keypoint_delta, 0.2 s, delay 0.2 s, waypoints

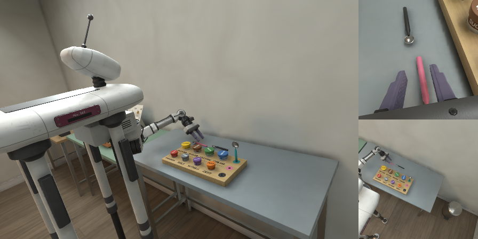R 53 594 1333, 50 72 -48, -70 0 -72, 38. Base. Camera 649, -5 31 95, 99 16 0

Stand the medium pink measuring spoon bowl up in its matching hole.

R502534496 B500500500
